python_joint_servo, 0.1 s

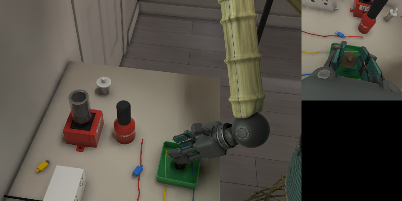R joints 128 5 58 142 60 75 142, 497 75 874, 69 1 -72, 2 -100 0, 41. Torso joints 524. Camera 404 606 1663, 22 -63 -74, -93 -35 2
arm.servo_j([2.241, 0.083, 1.020, 2.473, 1.056, 1.306, 2.471])
arm.gripper.move(0.041)
torso.move(0.524)

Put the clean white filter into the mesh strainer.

arm.servo_j([2.242, 0.083, 1.021, 2.472, 1.057, 1.306, 2.470])
arm.gripper.move(0.046)
